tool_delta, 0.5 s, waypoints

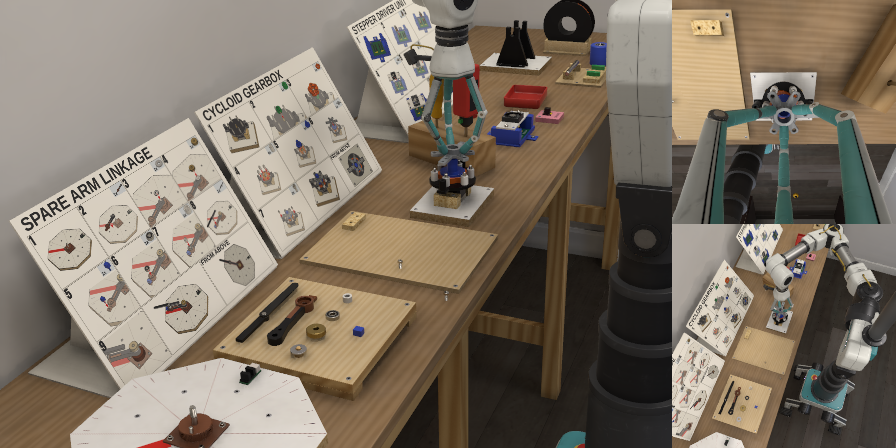R 181 652 1616, 0 100 0, 84 0 54, 27, tips 0 -19 199, 18 10 199, -17 10 200. Camera 770, -3 44 90, 100 6 0

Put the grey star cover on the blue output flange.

R501498509500500500485t500514496i477490491m523488491
